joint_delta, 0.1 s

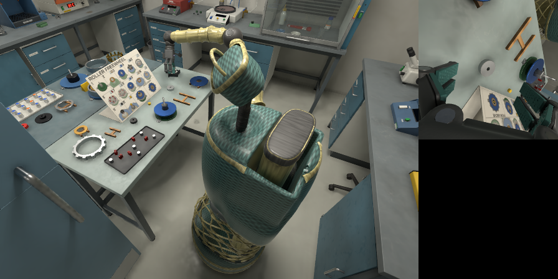R joints 127 40 34 67 -21 -91 -28, 818 -392 101, -30 47 -83, -46 69 56, 112. Torso joints 464. Base. Camera -163 536 837, 38 -56 -74, -82 -57 2

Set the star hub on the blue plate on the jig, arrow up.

R500481477455439525481501
